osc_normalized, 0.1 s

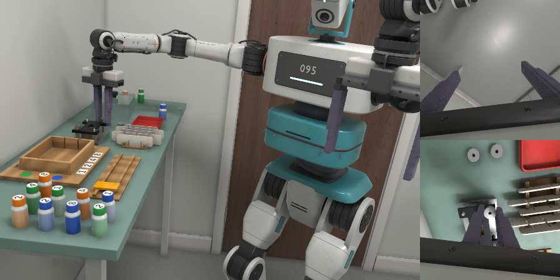R 418 -575 63, 0 0 -100, -41 91 0, 23. L 445 294 229, 0 0 -100, 0 100 0, 128. Base. Camera 1091 481 457, -71 -61 -34, -67 74 9

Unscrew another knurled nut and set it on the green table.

[0.000, 0.000, 0.000, 0.001, -0.001, 0.339, 1.00, 0.000, 0.000, 0.000, 0.000, 0.000, 0.000, -1.00, 0.000, 0.000, 0.000]
